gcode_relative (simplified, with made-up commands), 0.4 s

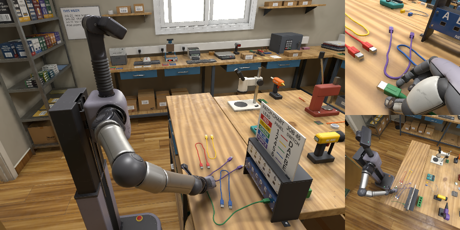R 437 -195 12, -10 57 -82, 98 18 0, 13, tips 14 21 104, 13 57 106, 5 37 62, -8 34 55. Base. Camera 251 -867 737, 8 88 -47, 99 -11 -4

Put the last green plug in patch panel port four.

G91 G1 X0.0 Y0.0 Z0.0 A0.0 B0.0 C0.0 S5.1
M100 (thumb) -0.1 4.7 0.1
M100 (index) 0.0 -7.6 0.3
